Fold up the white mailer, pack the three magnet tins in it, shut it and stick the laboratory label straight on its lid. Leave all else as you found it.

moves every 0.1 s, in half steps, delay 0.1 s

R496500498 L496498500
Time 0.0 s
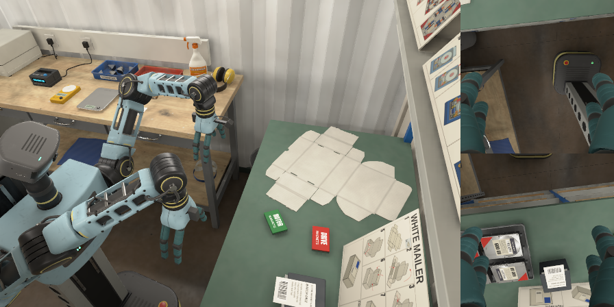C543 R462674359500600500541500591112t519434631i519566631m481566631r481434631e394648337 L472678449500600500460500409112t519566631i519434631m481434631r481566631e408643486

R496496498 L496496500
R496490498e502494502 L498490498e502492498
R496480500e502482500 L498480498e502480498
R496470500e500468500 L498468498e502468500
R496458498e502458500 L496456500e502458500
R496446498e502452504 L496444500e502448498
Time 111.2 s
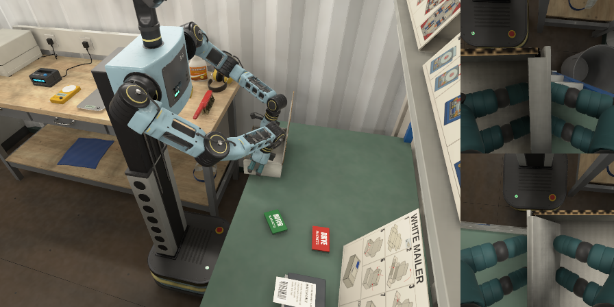C543 R509744483463593506520501598019t519486609i519522609m481525609r481487609e475668432 L523749540472596509524498597006t519511609i519489608m481489606r481512609e484673584

R496506496t500506497i500491495m500491496r500507495
R496514496498498500500t500507496i500489494m500489495r500509494 Lm500499500
R496522496496498502500i500491495
R498530498t500504498i500492496
R498534500496498502500i500494497m500493497r500505498 Li500501499m500500501r500498499
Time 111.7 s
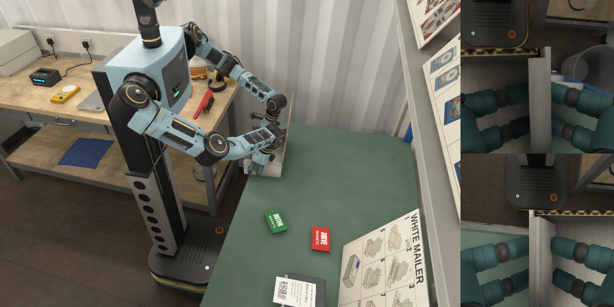C543 R509746482463593505519503598009t519491606i519516606m481519606r481490606e475668434 L523749540472595509524498597006t519511609i519489608m481489606r481512609e484673584

R500532500496498500500m500496499
R498526500496498500500t500502499m500497500r500505498 Lr500497498
R498524500496498502500
hold
R496522502t500505498i500496499m500498499r500507497
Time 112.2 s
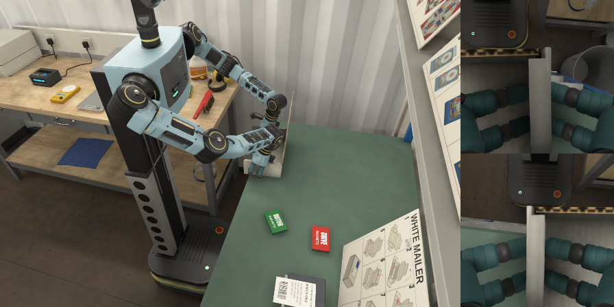C543 R509748482465594501518506598006t519491606i519513604m481514605r481491606e475668436 L523749540471595509524498597006t519511609i519489608m481489607r481512609e484673583

R494520502498500508500t500504499i500497500m500498500r500505498
R494520500496498508500t500501500i500499500m500499500r500502499
R494520498494498510500t500499500i500501499m500502500r500499500
R492520494490496510500t500497500i500503499m500504500r500497500
R492520488486494510500t500499500i500501500m500502500r500500499
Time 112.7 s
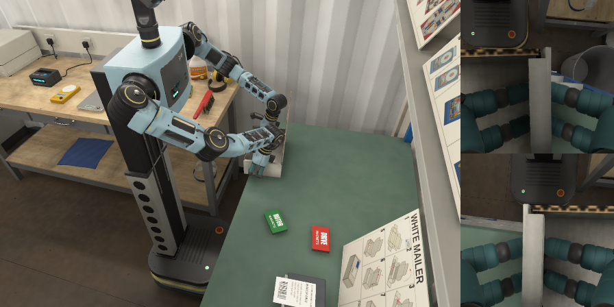C543 R509749482465594497517510598009t519489606i519514604m481515605r481489606e475668438 L523749540471595509524498597006t519511609i519489608m481489607r481512609e484674583

R492518488482492512500t500498500i500502500m500503500r500499500
R492514488482492512500t500497500i500502500r500497500 Lr500498499
R492508486488496510500t500496500i500501500m500499500r500496500
R494504488t500493500i500503500m500502501r500492500 Li500501500
R494504494506504504500t500490502i500507503m500508504r500490502
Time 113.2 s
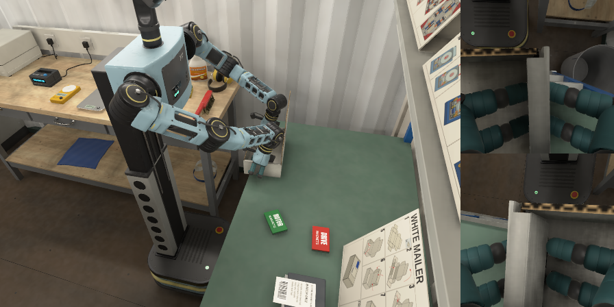C543 R509750481462591486512520597015t519484607i519516604m481516604r481485606e475666447 L523749540472595509524498597006t519511609i519488608m481489607r481512609e484674584

R496504500516508502500i500508504m500511506r500491503e504504468
R496494502522510500500t500494502i500507504m500513507 Lr500499500
R498484502522510498500m500513507
R498472498522510498500i500503502m500513507r500498501
R498466498520510498500m500510505
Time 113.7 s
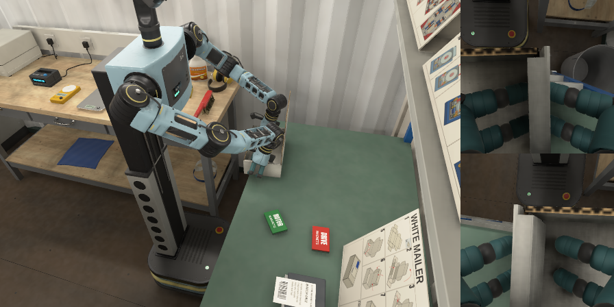C543 R509747482462593498516509598033t519475609i519524609m481527611r481476609e476667438 L523749540472595509524498597006t519511609i519488608m481489607r481512609e484674584

R498470498516508498500m500502501 Lt500500499i500501500
Rm500498498 Lm500499501r500499499
Rm500497497 Li500500499
Lt500498499i500501499m500501499r500497498
Li500502498m500502498r500496497
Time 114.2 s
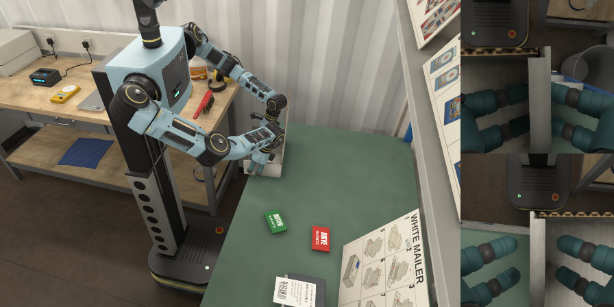C543 R509744482463593504519503598033t519475609i519525610m481525610r481475609e475667432 L523749540472596509524498597006t519511608i519488607m481489607r481512608e484674584

Lt500497499i500503498m500503498r500495497
Rt500504500i500496499m500496499r500504500 L496506500t500498499i500502499m500502499r500497498
R500502498500500496500t500502499i500497499m500497499r500503499 L496498500500498504500t500499500i500501500m500500501r500499500
R504504500502500492500t500504500i500496500m500496500r500504500 L496490502t500501500i500499500m500498501r500501500
R504506500502500490500t500505500i500495500m500495500r500505500 L496480502500496502500t500504500i500497500m500496500r500504500
R504506500502500488500i500495500m500495500 L496476502t500501500i500499500m500499500r500501500
R504508498500502486500t500505500i500495500m500495500r500505500 L498482500498496496500
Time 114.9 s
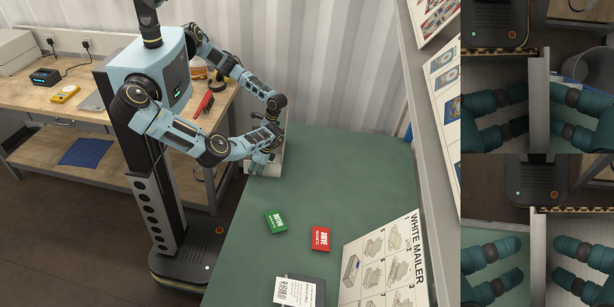C543 R510745482466594505519502598023t519481609i519520609m481520609r481480609e475668430 L523747540471595508523499597010t519513609i519487608m481487608r481514609e484673585

R506508498500502482500t500505500i500495500m500495500r500505500 L502492498496498490500i500500501m500500501
R508510498500502482500t500505500i500495500m500495500r500505500 L506502496494498486500t500499499i500502500m500502500r500497499
R510508496500500480500t500505500i500495500m500495500r500505500 L510506490494498484500t500497498i500504498m500504498r500495497
R514506474498502482500t500501500i500499500m500499500r500501500 L518506468494502484500t500496497i500506497m500506497r500494496
R518504450498506484500t500502499i500497498m500497498r500503498 L526504444496504484500
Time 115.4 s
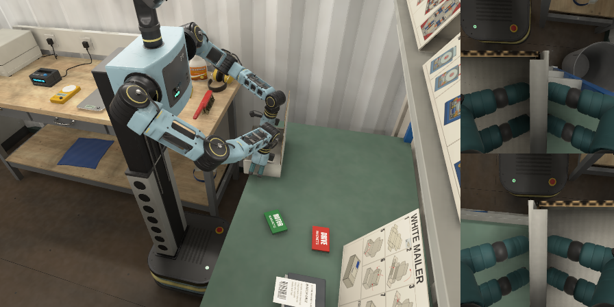C543 R512747482478597504520500598009t519488609i519513609m481513609r481487609e474668426 L524747540478597505521500598006t519511608i519488607m481488608r481511608e482672587

R520502430498508486500t500503498i500495497m500495497r500505497 L534502424496508486500t500497499r500495498
R522502420498508488500t500504497i500494496m500494496r500506496 L538502414498508486500
R522502418498508488500t500503498 L538502412496508486500i500503499
R522502418496508488500t500503499i500495498m500496498r500505497e490488444 L538504412496508486500m500504497r500495497
R522502420496510488500 L538504412496508486500
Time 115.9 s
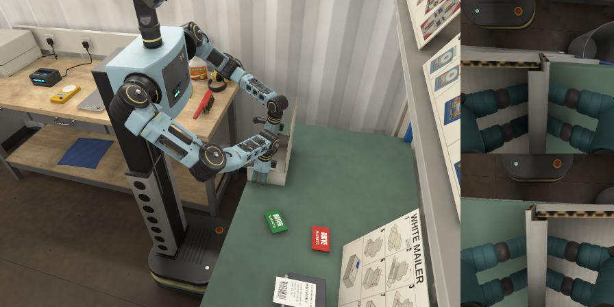C543 R516747468487599504525500597005t519489607i519511607m481511607r481489608e471668414 L531747525486599503526500597005t519511607i519490606m481489608r481511608e487676576

R522502422496508488500t500502500i500497499m500497499r500504498 L536502416496508486500t500498500i500502500m500503498r500497498
R516502442498506490500t500501499i500499499m500499499r500501499 L528502438498506488500t500499500i500501500m500501499r500499499
R512500464498504490500t500499500i500501500m500501500r500499500 L516498462498504490500t500501500i500499500m500499500r500501500
R506480484498502490500t500497500i500503500m500503499r500497499 L510480482498502488500t500503500i500497500m500497500r500503500
R506456494496500488500t500499500i500501500m500501499r500500499 L506456492496502486500t500501500i500499500m500499500r500501500
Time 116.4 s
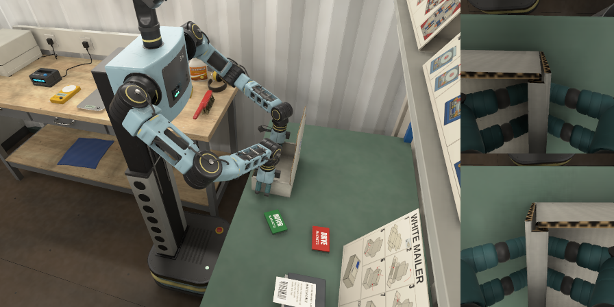C543 R520747456494600502530499596007t519489607i519511607m481512608r481488609e469666407 L537747512493600502530500595006t519512608i519489607m481488608r481512609e491677568

R508424498494500484500t500498500i500502500m500502499r500498499 L508424496494500482500t500502500i500498500m500498500r500502500
R510400498492500480500t500494500i500506500m500506500r500495500 L508400498494500478500t500506500i500494500m500494500r500506500
R512384496492500476500t500485503i500513503m500513503r500487503 L510384496492500476500t500515502i500487503m500487502r500513501
R512382494492500474500t500488503m500512503 L512382496492500476500t500512503r500512502
R510412496i500509503 L510412496494500482500i500491503m500491502
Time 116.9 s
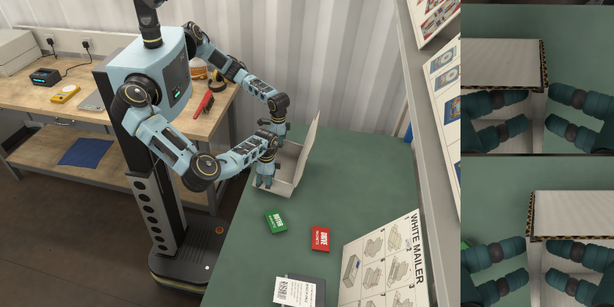C543 R523728455509600498530500596030t519476610i519522609m481522609r481478610e469660399 L540728511509600497530500595030t519524610i519478609m481478609r481522610e491674575

R506448496 L506448498
R502480498498500496500m500502501
hold
hold
R496498500
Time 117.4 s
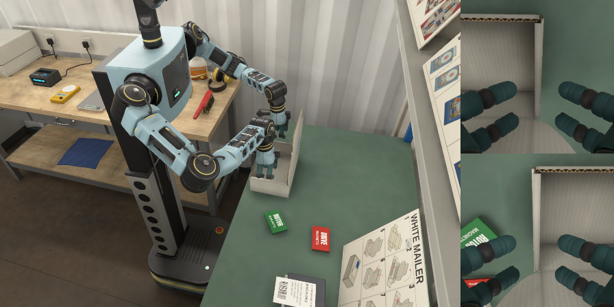C543 R524722455513599496530500596036t519474611i519526611m481526611r481474611e469658398 L541722511513599495530500595036t519526611i519474610m481474610r481526611e491673577

hold
hold
Rm500501500
Rt500495506i500505506m500505506r500495506
Rt500483516i500518516m500518516r500482516
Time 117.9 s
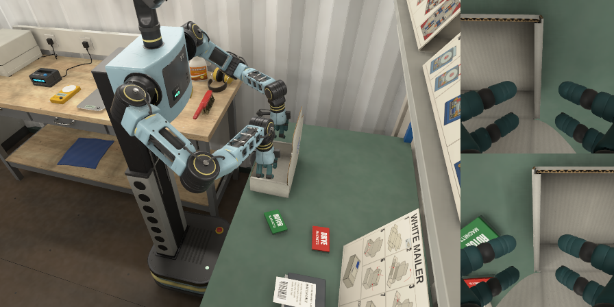C543 R524722455513599496530500596038t519473612i519527612m481527612r481473612e469658397 L541722511513599495530500595036t519526611i519474610m481474610r481526611e491673577

Rt500470520i500531520m500531520r500469520
Rt500467514i500531515m500531515r500469515
Ri500520507m500520507r500479507
Rt500489500i500514501m500513501r500486501
hold
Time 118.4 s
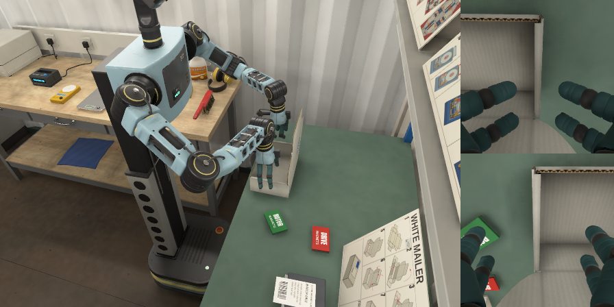C543 R524722455513599496530500596112t519435631i519563631m481563632r481436632e469658397 L541722511513599495530500595036t519526611i519474610m481474610r481526611e491673577

hold
R488500456500490502500e484484466
R476500414500478506500m500501500
R465500378500470508500
R461500368500466510500
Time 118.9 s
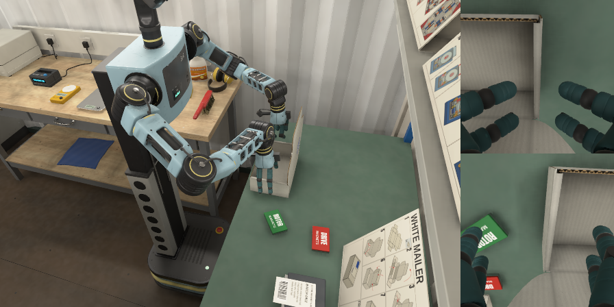C543 R521722445512599497521501598112t519434631i519566631m481566631r481434631e464655390 L541722511513599495530501595036t519526611i519474610m481474610r481526611e491673577

R465498374500464510500
R476498388500462510500
R488498406500458510500
R498500424500456512500
R506500440500454512500
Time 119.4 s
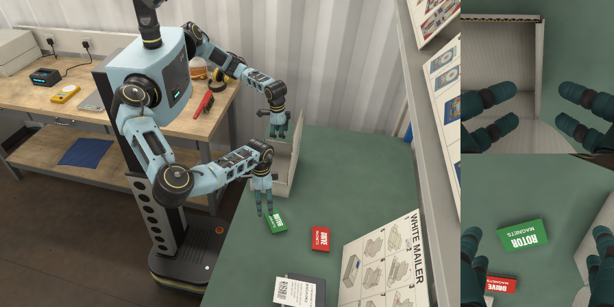C543 R516722424506600500494500600112t519434631i519566631m481566631r481434631e454649379 L541722511513599495530500595036t519526611i519474610m481474610r481526611e491673577

R510500450500454512500
R508498468500466508500
hold
R500498494
R498498500498498500500
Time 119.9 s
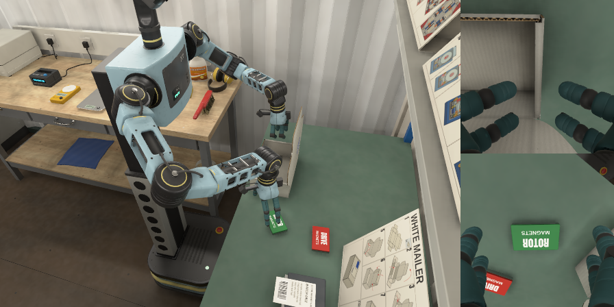C543 R518722417500600501473499596112t519434631i519566631m481566631r481434631e454648378 L541722511513599495530500595036t519526611i519474610m481474610r481526611e491673577

hold
hold
hold
R498500500
R506514502
R518540504
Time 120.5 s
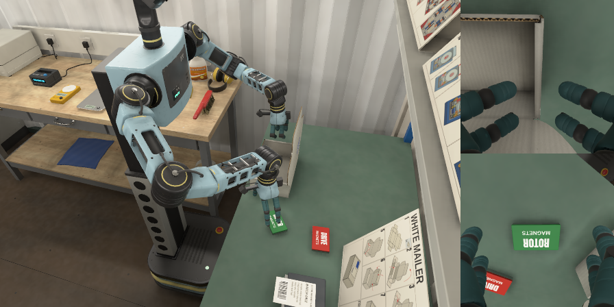C543 R518722417500600500473500596112t519434631i519566631m481566631r481434631e454648379 L541722511513599495530500595036t519526611i519474610m481474610r481526611e491673577

R530564508
R538578510
R538580510
R532576508
R522572506e528526542
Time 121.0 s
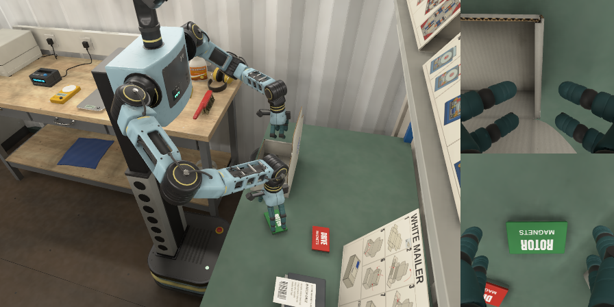C543 R524735418499600500473499596112t519434631i519566631m481566631r481434631e461655386 L541722511513599495530500595036t519526611i519474610m481474610r481526611e491673577

R512570504
R504558502
R500538502
R498518500
hold
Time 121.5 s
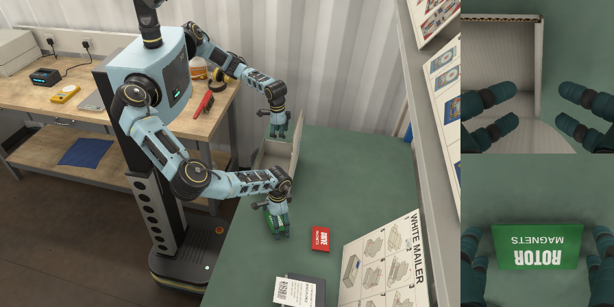C543 R527747419499600500473499596112t519434631i519566631m481566631r481434631e463658391 L541722511513599495530500595036t519526611i519474610m481474610r481526611e491673577

Rt500505500i500495500m500495500r500505500
hold
Rt500505500
Rt500505500i500495500m500496500r500504500
Rt500505500i500495500m500496500r500505500
Rt500505500i500495500m500496500r500505500
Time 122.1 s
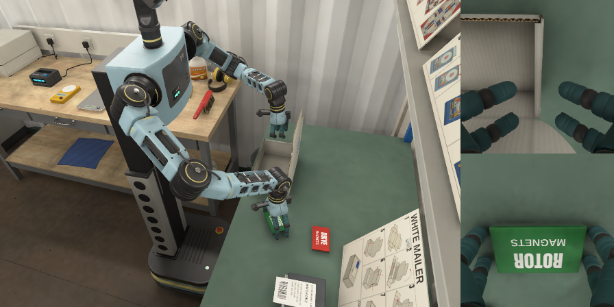C543 R527747419500600500473500596103t519441631i519560631m481561631r481439631e463658391 L541722511513599495530500595036t519526611i519474610m481474610r481526611e491673577

Rt500505500i500495500m500496500r500505500
Rt500505500i500495500m500496500r500505500
Rt500505500i500495500m500496500r500505500
Rt500501500i500501500m500496500r500505500
Ri500501500m500501500r500505500
Rt500501500i500499500m500499500r500501500
Rt500513501i500480502m500483502r500516502
Rt500524500i500463499m500464500r500533499
Rt500532498i500451494m500452495r500547494
hold
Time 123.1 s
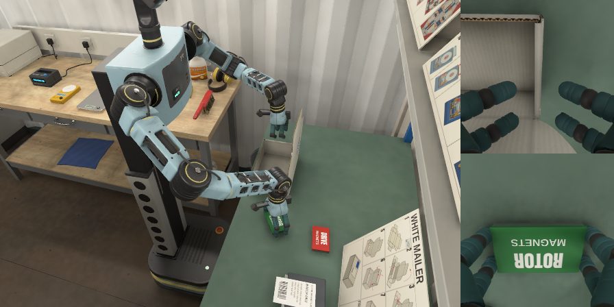C543 R527747419500600500473500596088t519449631i519553631m481553632r481448631e463658391 L541722511513599495530500595036t519526611i519474610m481474610r481526611e491673577

hold
hold
R498474502 L486490534500496498500
R498446502 L472482568500494496500
R498410502 L462474596500492494500
R496384504500502500500 L458472600498492494500
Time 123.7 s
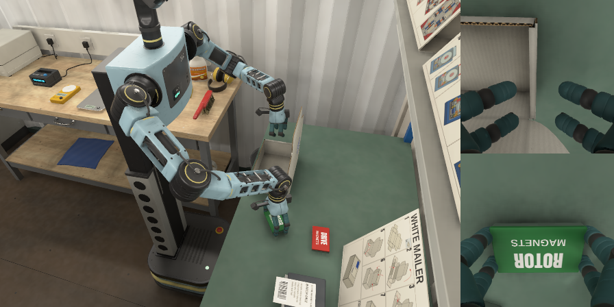C543 R527743419500600500473500596088t519449631i519553631m481553632r481449631e462656389 L539720516515599495528500596036t519526611i519474610m481474611r481526611e487670585

R488380506500506500500 L468478576
R480392508500514500500
R466416514500524502500 L492494516
R456440522500534502500
R454458536502540502500
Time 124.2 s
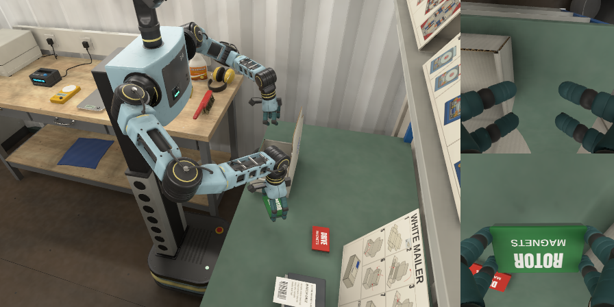C543 R523723420501600500481500598088t519449631i519553631m481553632r481449631e459649382 L535717528517598495525501597036t519526611i519474610m481474611r481526611e483665594

R458470552502540502500e498496496
R472480572502536502500e520502516
R490486592500532502500
R510492610500526500500
R525494624500522500500
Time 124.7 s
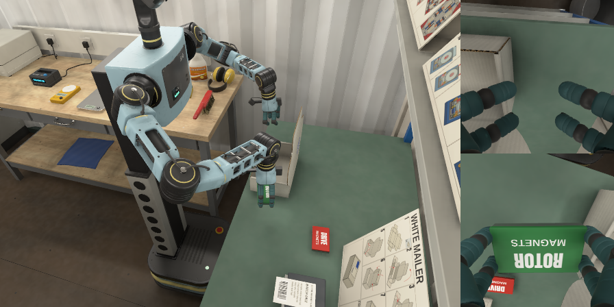C543 R519718435500600500508500600088t519449631i519553631m481553632r481449631e462650385 L535717528517598495525500597036t519526611i519474610m481474611r481526611e483665594

R533496632500518500500
R535496636502518500500
R535496638502518500500
R535496636502518498500
R535502630500516498500
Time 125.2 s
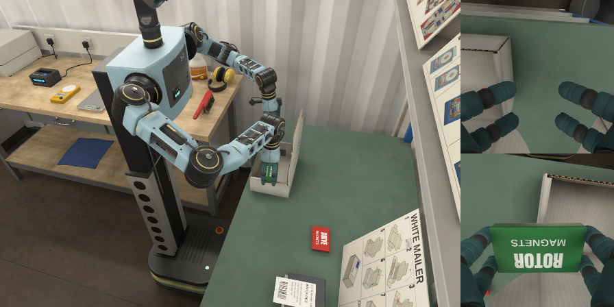C543 R526718459499600500520500598088t519449631i519553631m481553632r481449631e476654405 L535717528517598495525500597036t519526611i519474610m481474611r481526611e483665594

R533510622500514498500
R526526602500512498500
R518544578502510498500
R510568550e504518568
R504586526e494524554
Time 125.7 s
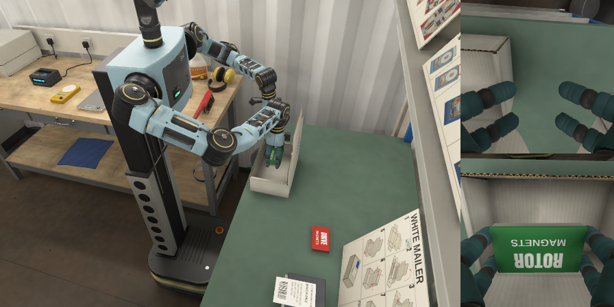C543 R532723480499600500529501596088t519449631i519553631m481553632r481449631e481657425 L535717528517598495525500597036t519526611i519474610m481474611r481526611e483665594

R500594510e490526546
R498594502
R498588498
R498580496500500496500t500524499i500464498m500465498r500534497
R496556496t500508501i500488501m500488501r500512501
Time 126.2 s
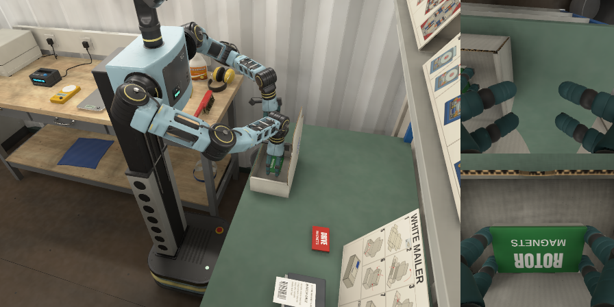C543 R533741483499600500530500595088t519449631i519553631m481553632r481449631e479662434 L535717528517598495525500597036t519526611i519474610m481474611r481526611e483665594

Rt500499500i500501500m500501500r500499500
R498512494500500498500t500497500i500503500m500503500r500497500
R498502496t500495500i500504500m500504500r500495500
Rt500489500i500509500m500509500r500490500
Rt500491500
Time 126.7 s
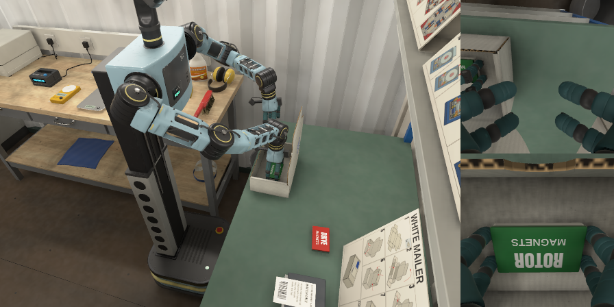C543 R532746482500600500530500595097t519445631i519558631m481558631r481445631e478663436 L535717528517598495525500597036t519526611i519474610m481474611r481526611e483665594

Rt500495500i500503500m500503500r500495500
Ri500499500m500499500
Rt500501500
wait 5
R496498498
hold
hold
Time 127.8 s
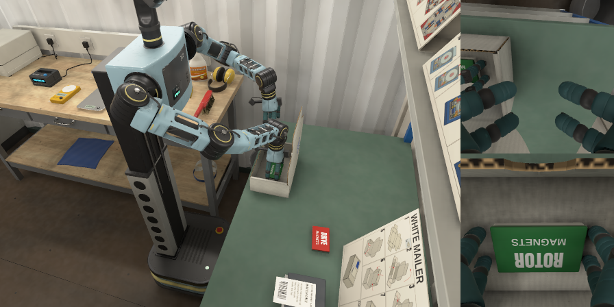C543 R532746482500600500530500595107t519438631i519562631m481562631r481438631e478663435 L535717528517598495525501597036t519526611i519474610m481474611r481526611e483665594

hold
R498470498
R498440498
R498404496
R496382494
R492376484e520458442
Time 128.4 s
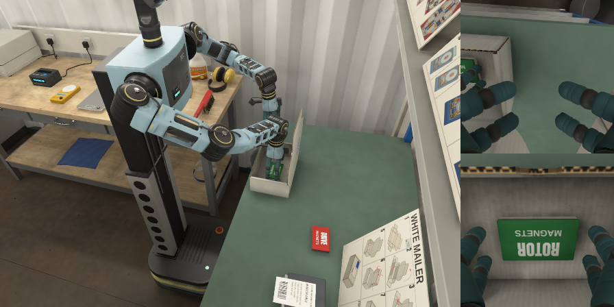C543 R532734482501600500530499595107t519438631i519562631m481562631r481438631e480660429 L535717528517598495525501597036t519526611i519474610m481474611r481526611e483665594

R484386468500500498500t500499500i500501500m500501500e514460432
R474410440498498496500
R462436414498498494500t500498500i500502500m500502500r500499500
R454460388496498492500
R445476372496498490500i500502500m500502500r500498500
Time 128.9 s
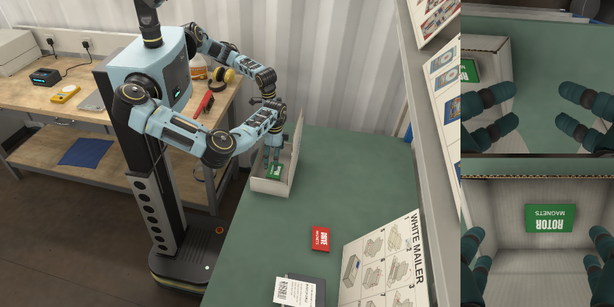C543 R529718473504600500529499596110t519436631i519563631m481563631r481437631e478654410 L535717528517598495525501597036t519526611i519474610m481474611r481526611e483665594

R443486364496498490500
R441490360496498490500t500499500m500502500r500498500
R443492360496496490500i500501500m500501500
R449492360496496488500t500498500m500501500
R465492362496496486500r500499500e408464406
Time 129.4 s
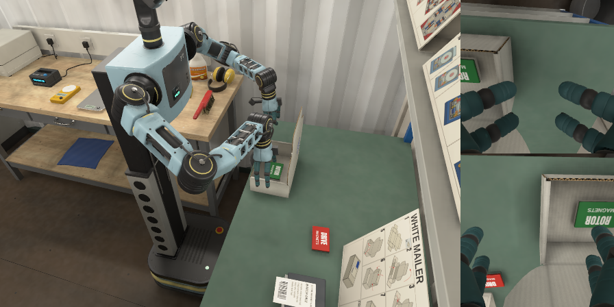C543 R517715444513599498527499596112t519435631i519565631m481566631r481435631e462652386 L535717528517598495525501597036t519526611i519474610m481474611r481526611e483665594

R483494364496498484500e414460422
R509494366494498484500
R531494368494496482500
R553494374494496480500
R568498384494494478500
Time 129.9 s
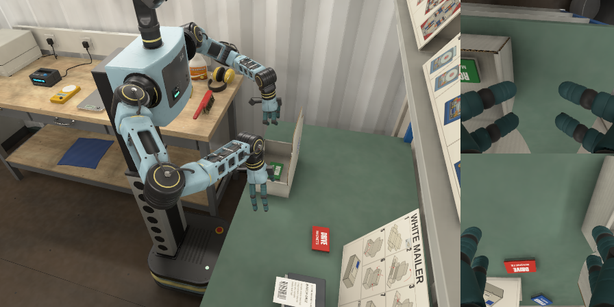C543 R520714418525597495525498597112t519434631i519566631m481566631r481434631e447645374 L535717528517598495525500597036t519526611i519474610m481474611r481526611e483665594

R586504406492496474500
R602510430492496472500
R618516457492494472500
R624520477492494472500
R594516492494496478500
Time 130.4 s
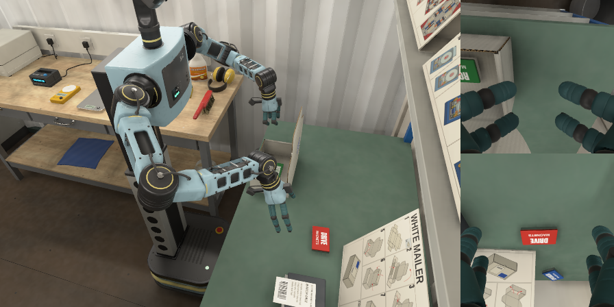C543 R540716403541591492521499598112t519434631i519566631m481566631r481434631e451646376 L535717528517598495525500597036t519526611i519474610m481474611r481526611e483665594

R554510500
hold
hold
hold
hold
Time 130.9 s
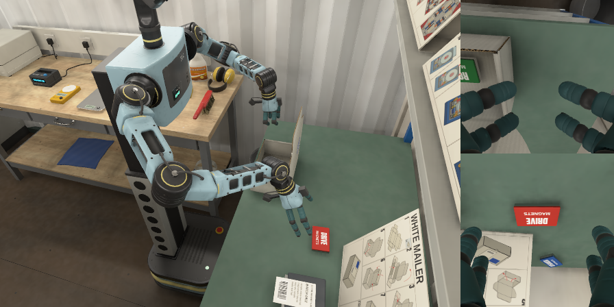C543 R547717403546588491520500598112t519434631i519566631m481566631r481434631e454648379 L535717528517598495525500597036t519526611i519474610m481474611r481526611e483665594

hold
hold
R498498502
R498498504
hold
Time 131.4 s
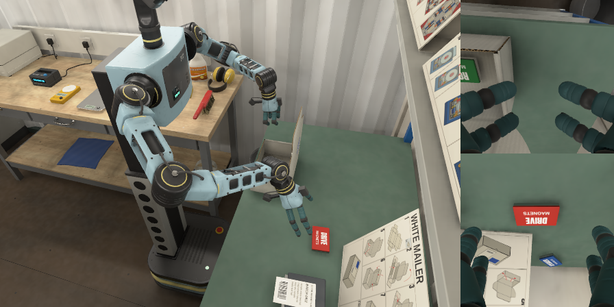C543 R547717403546588491520500598112t519434631i519566631m481566631r481434631e454648379 L535717528517598495525500597036t519526611i519474610m481474611r481526611e483665594

hold
hold
hold
R520522496
R540544490500500498500
R558562486
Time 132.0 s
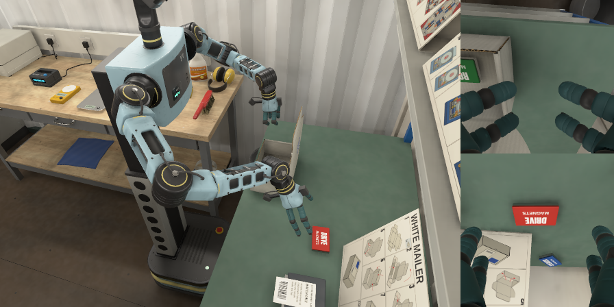C543 R550720403546588491520499598112t519434631i519566631m481566631r481434631e456650381 L535717528517598495525500597036t519526611i519474610m481474611r481526611e483665594

R566568486498500496500
R566568486
R564568488498500494500
R556566488
R546564490
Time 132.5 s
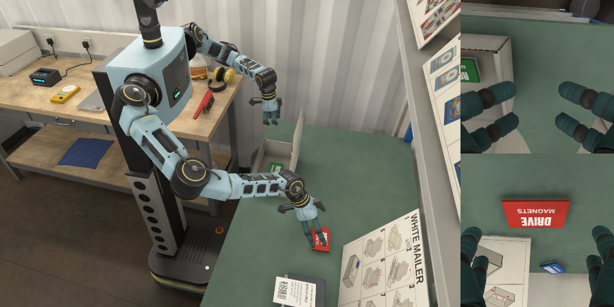C543 R563734400548587491519499598112t519434631i519566631m481566631r481434631e467656393 L535717528517598495525500597036t519526611i519474610m481474611r481526611e483665594

R530566494
R514564496
R502548500
hold
hold
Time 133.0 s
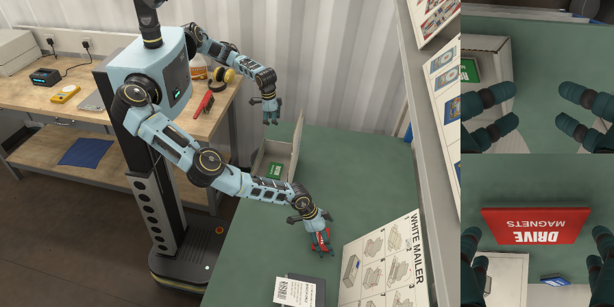C543 R568744399548587491519499598112t519434631i519566631m481566631r481434631e473661406 L535717528517598495525500597036t519526611i519474610m481474611r481526611e483665594

Rt500506500i500494500m500495500r500505500
hold
R498498500t500506500
Rt500506501i500494501m500496500r500504500
Rt500507501i500494501m500496500r500504500
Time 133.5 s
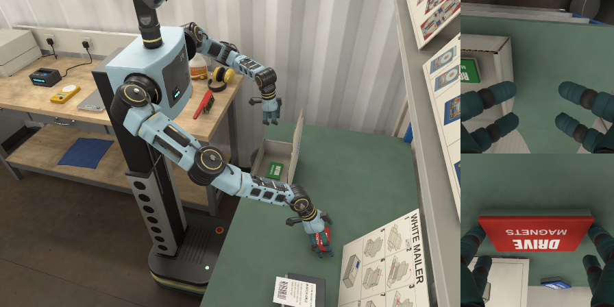C543 R567745399549587490520500598106t519439630i519561631m481561631r481439631e473661407 L535717528517598495525500597036t519526611i519474610m481474611r481526611e483665594

Ri500494501m500495500r500504500
R496500500t500506500i500495500m500496500r500504500
Rt500505500i500495500m500496500r500504500
Rt500503500i500495500m500496500r500504500
Rt500500501i500494501m500496500r500504500
Ri500494501m500496500r500504500
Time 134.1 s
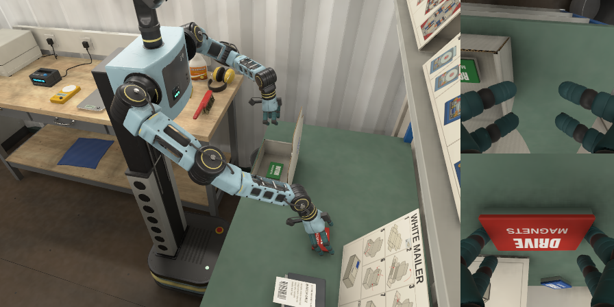C543 R568745399549587490520500598094t518445631i519555631m481554631r481446631e473661407 L535717528517598495525500597036t519526611i519474610m481474611r481526611e483665594

Rm500496500r500504500
Ri500499500m500496500r500504500
Rt501500500m500496500r500504500
Rm500496500r500504500
Rm500496500r500504500
